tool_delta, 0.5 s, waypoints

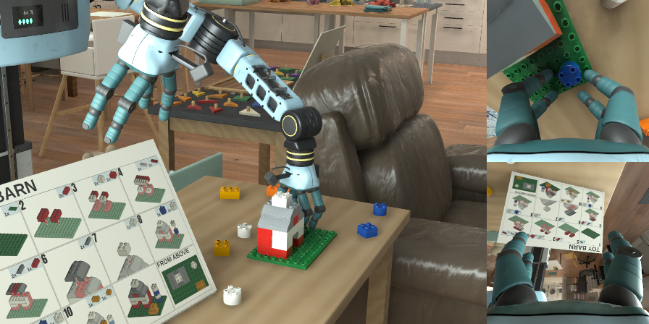R -156 245 979, -35 92 17, -43 0 -90, 112, tips 19 -66 131, 19 66 131, -19 66 131, -19 -66 131. L 127 601 1470, 1 100 -1, -57 1 82, 43, tips 18 30 130, 19 -29 131, -19 -24 130, -19 24 130. Base. Camera 626, 0 30 95, 100 -1 0

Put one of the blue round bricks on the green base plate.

R500500500500500500500m500500500r500500500 L501500476499500501496t500498501i500504500m500499501r500501501 B500500500
